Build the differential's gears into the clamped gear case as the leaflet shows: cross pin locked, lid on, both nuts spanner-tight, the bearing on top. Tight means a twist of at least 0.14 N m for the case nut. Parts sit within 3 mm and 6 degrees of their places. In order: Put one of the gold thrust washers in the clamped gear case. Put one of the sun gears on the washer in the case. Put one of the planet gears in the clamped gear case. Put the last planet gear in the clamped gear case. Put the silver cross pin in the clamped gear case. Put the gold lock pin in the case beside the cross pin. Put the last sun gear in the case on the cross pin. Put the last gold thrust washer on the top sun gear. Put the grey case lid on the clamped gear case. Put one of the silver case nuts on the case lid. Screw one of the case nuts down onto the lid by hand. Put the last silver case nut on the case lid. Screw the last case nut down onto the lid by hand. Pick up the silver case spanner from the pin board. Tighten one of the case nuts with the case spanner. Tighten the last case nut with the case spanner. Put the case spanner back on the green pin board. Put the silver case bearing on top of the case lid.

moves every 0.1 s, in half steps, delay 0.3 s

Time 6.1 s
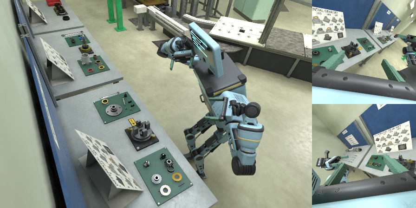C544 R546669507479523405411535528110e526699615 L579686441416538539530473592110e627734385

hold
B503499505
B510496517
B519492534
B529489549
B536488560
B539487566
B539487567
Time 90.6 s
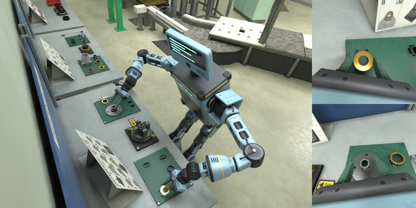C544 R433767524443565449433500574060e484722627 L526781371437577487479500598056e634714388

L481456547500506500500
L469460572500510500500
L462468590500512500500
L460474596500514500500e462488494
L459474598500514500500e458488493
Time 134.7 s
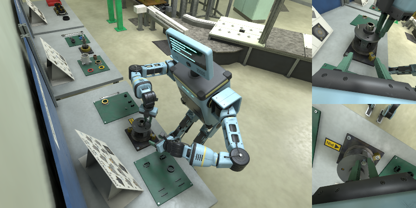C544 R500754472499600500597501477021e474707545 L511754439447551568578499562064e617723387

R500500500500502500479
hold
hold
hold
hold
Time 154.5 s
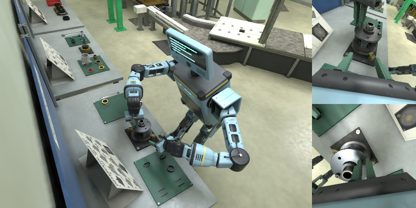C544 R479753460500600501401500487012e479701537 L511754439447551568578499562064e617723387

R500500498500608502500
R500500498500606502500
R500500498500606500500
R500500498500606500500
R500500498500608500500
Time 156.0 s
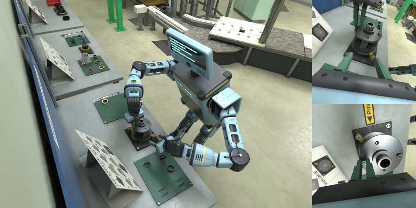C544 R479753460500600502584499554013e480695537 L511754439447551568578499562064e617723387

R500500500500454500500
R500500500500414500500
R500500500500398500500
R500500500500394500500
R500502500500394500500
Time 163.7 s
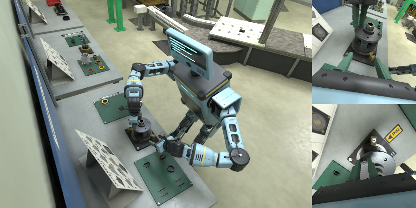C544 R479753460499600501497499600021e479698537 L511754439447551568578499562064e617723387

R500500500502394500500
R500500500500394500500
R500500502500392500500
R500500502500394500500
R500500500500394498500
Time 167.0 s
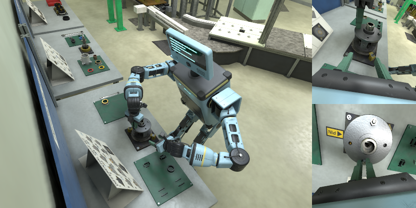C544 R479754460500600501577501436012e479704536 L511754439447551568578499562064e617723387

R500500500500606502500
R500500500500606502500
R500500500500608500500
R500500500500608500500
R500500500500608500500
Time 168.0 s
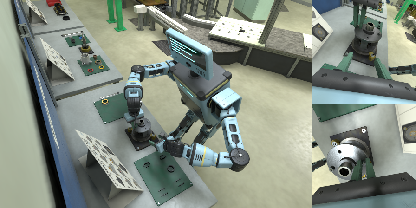C544 R479754460500600502409501458012e479703537 L511754439447551568578499562064e617723387

R500500498498608500500
R500500498500606502500
R500500498500606502500
R500500498500606500500
R498500498498608500500e500490502
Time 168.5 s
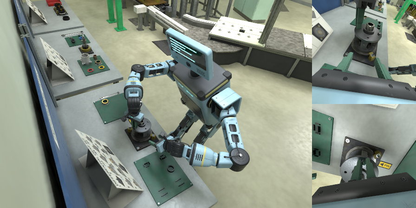C544 R479754460500600502416499555012e479701537 L511754439447551568578499562064e617723387

R498500498500608502500
R498500498500606502500
R498500500500606500500
R498500500498608500500
R498500500500608502500
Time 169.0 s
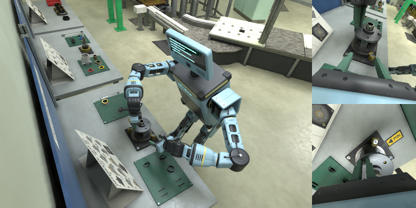C544 R479754460500600502502498600012e479699536 L511754439447551568578499562064e617723386

R498500500500600500500
R498500500500562500500
R498500500500524500510
R498500500500504500509
hold
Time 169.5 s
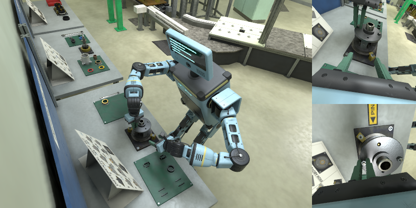C544 R479754460500600501582499558012e480697537 L511754439447551568578499562064e617723386

hold
R502500500500492500500
R502500500500456500500
R500500500500416500500
R500502500500396500500e500502500
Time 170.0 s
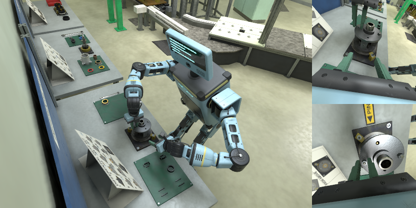C544 R479754460500600501584499555021e480697537 L511754439447551568578499562064e617723386

R500502500500392500500
R500500500500392500500
R500500500500394500500
R500498500500394500500
R500500500500392500500
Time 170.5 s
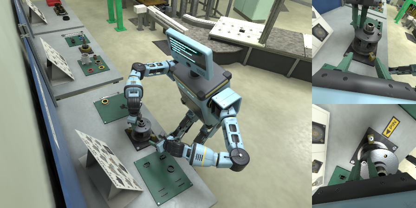C544 R479754460500600502517498599021e479698537 L511754439447551568578499562064e617723387

R500502500500392500500
R500502500500392500500
R500500500500392500500
R500498500500394500500
R500500502500394500500
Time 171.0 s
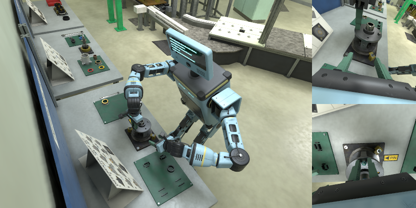C544 R479754460500600502426499567021e479701537 L511754439447551568578499562064e617723387

R500500502500392500500
R500500500500394500500
R500500498500394500500
R500500500500392500500
R500500500500392500500
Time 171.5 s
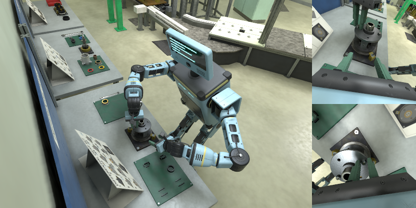C544 R479754460499600501404500473021e479702537 L511754439447551568578499562064e617723387

R500500500502392500500
R500500500502394500500
R500500500500392500500e500498500
R500500500500394498500
R500500500500392500500
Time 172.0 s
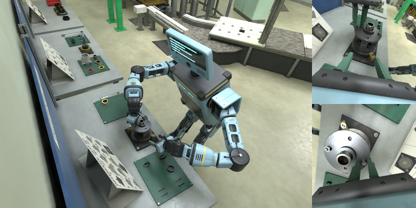C544 R479754460499600502471501404021e479704537 L511754439447551568578499562064e617723387

R500502500500392500500
R498500500500394500500
R500500500502400500500
R500500500500436500500
hold
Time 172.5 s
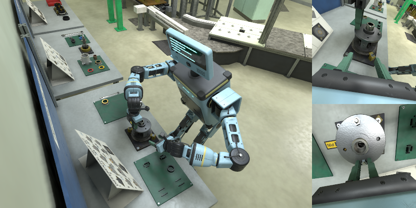C544 R479754460500600501565501424021e478704537 L511754439447551568578499562064e617723387

R500500500500496500500
hold
R500500500500500500479
R500500500500502500500
hold
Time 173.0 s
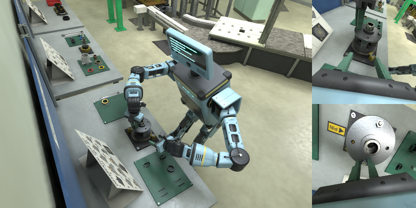C544 R479754460500600501589501455021e478705537 L511754439447551568578499562064e617723387

hold
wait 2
R498500500500544500500
R498500500500586500500
R498500500500602500500
R498500500500606500500
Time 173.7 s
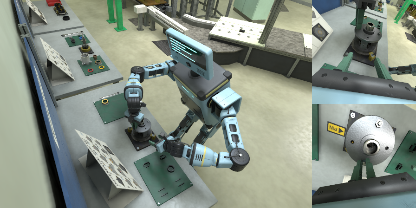C544 R479754460500600501589501454012e479705537 L511754439447551568578499562064e617723387

R498500500500604500500
R500500500500604500500e500490500
R500500500500604500500
R500500500500604500500
R500500500500604500500
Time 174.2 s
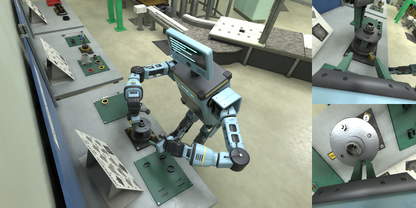C544 R479754460500600501519501402012e479705537 L511754439447551568578499562064e617723387

R500500500500606500500
R500500500500604500500
R500500500500604500500
R500500500500604500500
R500500500500606500500
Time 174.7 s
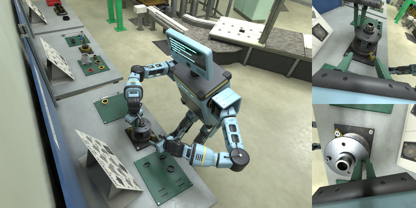C544 R479754460500600501429501429012e479703537 L511754439447551568578499562064e617723386

R500500500500604500500
R500500500500604500500
R500500500500606500500e502486500
R500500500500604500500
R500500500500604500500
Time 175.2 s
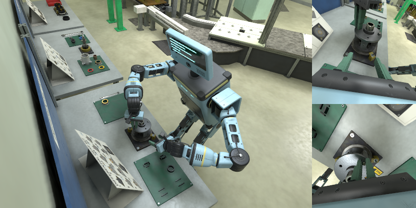C544 R479754460500600501402500519012e479702537 L511754439447551568578499562064e617723386

R500500500502604500500
R500500500502604500500
R500500500500598500500
R500500500500562500500
hold
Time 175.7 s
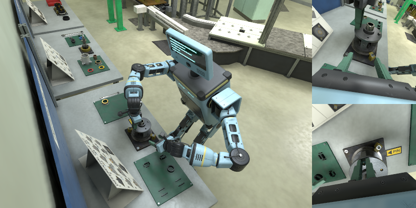C544 R479754460500600501461499592012e479700537 L511754439447551568578499562064e617723387

hold
hold
R500500500500500500510
R500500500500500500508
hold
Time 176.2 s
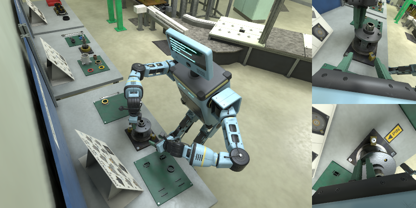C544 R479754460500600501507499600012e479699537 L511754439447551568578499562064e617723387

hold
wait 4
R500488500
R496476504
R484470523500496500500
R469476550500492500500
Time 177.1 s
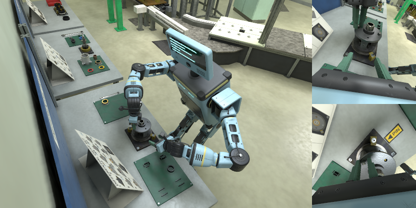C544 R479754460500600501507499600020e479699537 L511754439447551568578499562064e617723387

R453496573500488500500
R442516586500486500500
R442526590500486500500
R442526592500484500500
R440526592500484500500
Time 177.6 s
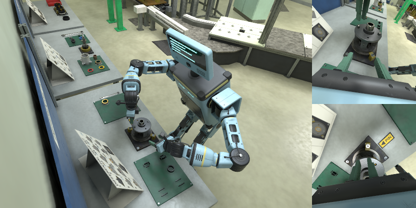C544 R473749470500600501501499600020e475697546 L511754439447551568578499562064e617723386

R440526590500486500500e487512581
R440528590500486500500e493508582
R442526592500484500500e497514582
R442526592500484500500e499518574
R440528592502484500500
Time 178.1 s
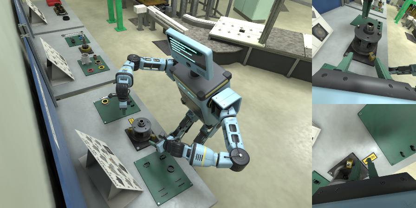C544 R457756494500600501487499599020e468701571 L511754439447551568578499562064e617723386

R438526590500486502500
R440526590500486500500
R442526592500484500500
R442526590500484500500
R440526590500486502500
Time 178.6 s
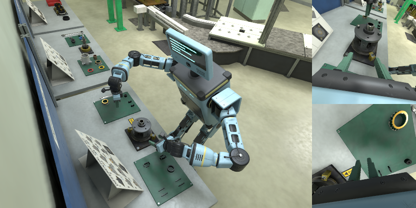C544 R440763519500600500473500596020e469705591 L511754439447551568578499562064e617723386

R442526590502486502500e513506541
R440526592502484500500e514506535
R442526588500484500497e508510525
R449522579500488500500
R458518563500490502500
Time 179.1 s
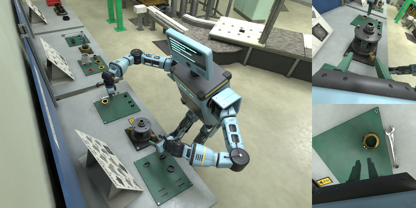C544 R425771544500600500460500591020e472709605 L511754439447551568578499562064e617723386

R471512544500492502500
R480508531
R491504515500498500500
hold
R500500500
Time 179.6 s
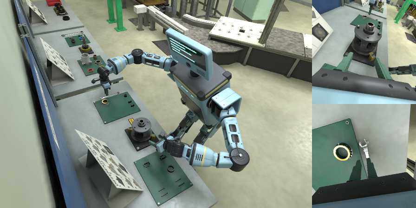C544 R412776563500600500449500586017e474712609 L511754439447551568578499562064e617723386

hold
hold
R502522500502498500500
R504542500502496500500
R504542502
R502528502
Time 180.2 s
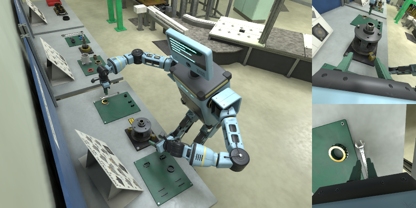C544 R411777565500600500449500586017e474712609 L511754439447551568578499562064e617723386

R500520500
R500518500
R500510500
R500510500
hold
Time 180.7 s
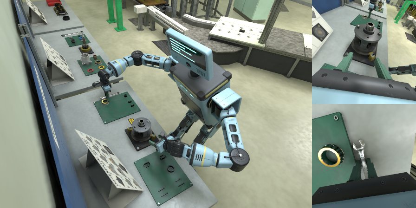C544 R412785565500600500447500585017e474716609 L511754439447551568578499562064e617723386

hold
R500506500
R500502500500500500483
hold
hold
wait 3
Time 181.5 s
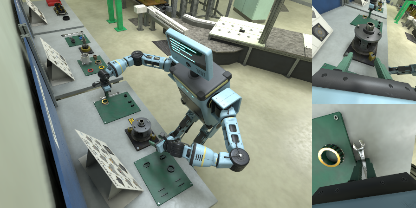C544 R412785565500600500447500585014e474716609 L511754439447551568578499562064e617723386

R500488500
R502474496500498500500
R515458483500490500500
R534452466500482500500
R549456451500472500500
R560468440500466498500e502482502
R566476434500464498500e500482498
